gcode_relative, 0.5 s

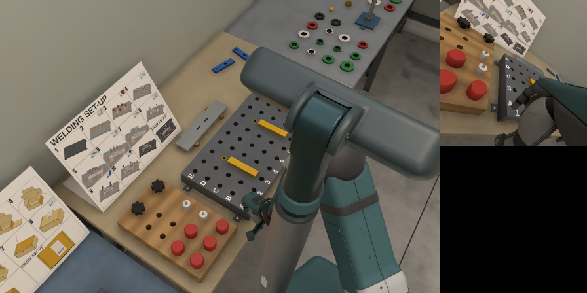R 145 433 925, 0 -1 -100, 23 97 -1, 34, tips 15 13 124, 15 80 125, 6 43 74. Base. Camera -281 36 2050, 37 47 -80, 79 -61 0

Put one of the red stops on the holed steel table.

G91 G1 X-1.0 Y0.0 Z-0.9 A0.0 B0.0 C0.0 S34.2
M100 (base) 43.3 3.1 8.7
